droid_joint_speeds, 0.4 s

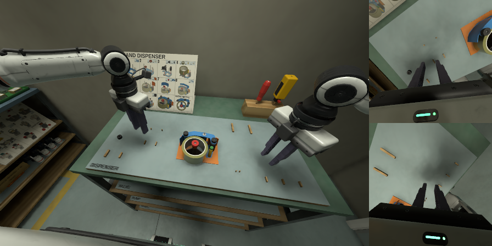R joints 94 59 -89 118 95 -93 125, 394 -246 93, -1 0 -100, -91 -42 0, 27. L joints 106 48 -105 102 100 -85 30, 463 232 93, 0 0 -100, -38 -92 0, 36. Torso joints 345. Base. Head 8 45. Camera 150 11 466, 70 9 -71, 13 -99 0

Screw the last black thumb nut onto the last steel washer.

[0.01, 0.00, 0.00, 0.00, 0.01, -0.01, 0.00, 0.79, 0.07, 0.17, -0.14, 0.01, -0.01, 0.05, 1.11, 0.72, -0.003, 0.000, 0.000, 0.000, 0.00, 0.00]
